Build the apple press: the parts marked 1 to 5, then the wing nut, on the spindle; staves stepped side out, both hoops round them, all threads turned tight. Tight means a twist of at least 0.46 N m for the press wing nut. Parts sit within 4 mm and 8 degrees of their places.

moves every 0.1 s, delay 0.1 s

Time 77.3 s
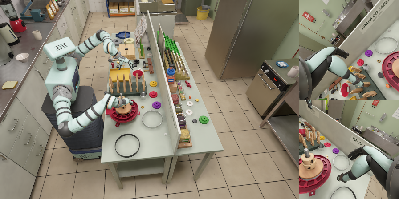C548 R460717437486592537593500537062t513502605i518577605m503577605e384704382 L456704517500600500401500489081t513510603i518411604m503410605e400667583

R497473501e502478503 L497472501e492474495
R499477501e502480503 L499477501e494477495
R500481501e502482503 L500482501e496481496
R501482501e501483503 L501483501e497482497
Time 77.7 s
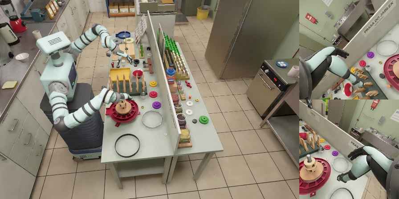C548 R459706437486592537593499537062t513502605i518577605m503577605e384695383 L455692517501600500401501489081t513510603i518411604m503410605e396656581

R500480501e501481503 L501481502e497480497
R499483502e500481502 L499482502e497480497
R499489502e500486502 L498490501e499487498
R499496501 L499497501500500501500e501496498
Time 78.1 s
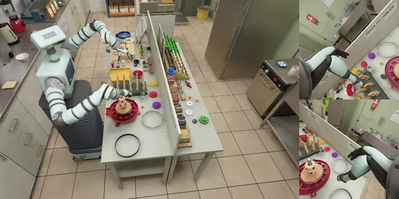C548 R460699437486592537593499537062t513502605i518577605m503577605e383687383 L455685517501600500401501489081t513510603i518411604m503410605e395648581

hold
hold
hold
R498497501
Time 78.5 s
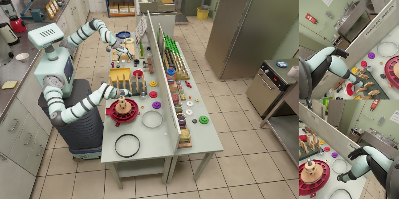C548 R461699437486592537593500537062t513502605i518577605m503577605e383687383 L456686517499600500401499489081t513510603i518411604m503410605e395648580

B501502502
B503507509
L499499503 B505515519
R501498505499500501500 B508524530
